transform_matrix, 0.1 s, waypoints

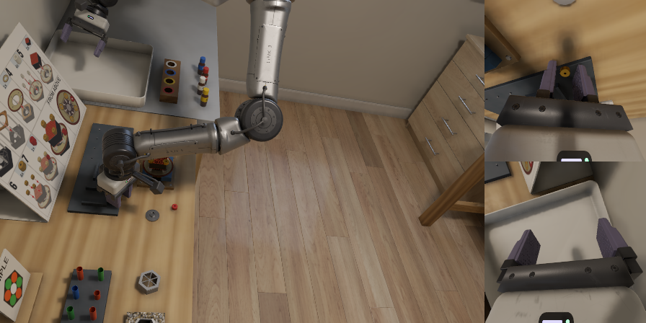R 145 -257 927, 72 12 -68, 33 -92 19, 94. L 463 168 830, 0 0 -100, 100 2 0, 29. Base. Camera 930 567 1657, -68 -18 -71, -47 85 23
right matrix: 0.606 0.333 0.722 0.145 0.368 -0.923 0.117 -0.257 0.705 0.195 -0.682 0.927; gripper: 0.094
left matrix: -0.018 1.000 -0.001 0.463 1.000 0.018 -0.002 0.168 -0.002 -0.001 -1.000 0.830; gripper: 0.029
base: 0.000 0.000 0.000

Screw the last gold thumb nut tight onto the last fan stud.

right matrix: 0.606 0.333 0.722 0.145 0.368 -0.923 0.117 -0.257 0.705 0.194 -0.682 0.927
left matrix: -0.021 1.000 0.000 0.463 1.000 0.021 -0.002 0.168 -0.002 0.000 -1.000 0.824; gripper: 0.025
